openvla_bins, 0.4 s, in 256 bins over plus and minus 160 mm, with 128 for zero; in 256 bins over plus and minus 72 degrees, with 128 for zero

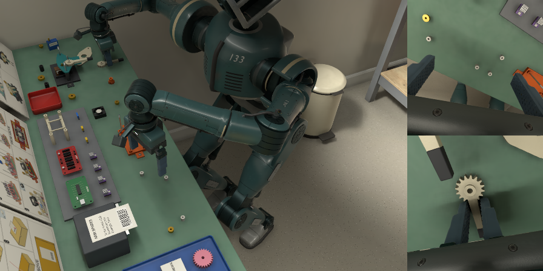R -364 -287 1665, 5 67 74, -42 -66 63, 17. L -144 57 1120, -2 69 72, -66 -55 51, 110. Base. Camera 1839, 2 -69 -72

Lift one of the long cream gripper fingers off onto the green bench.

128 122 121 128 128 128 59 128 128 128 128 128 128 255 128 128 128
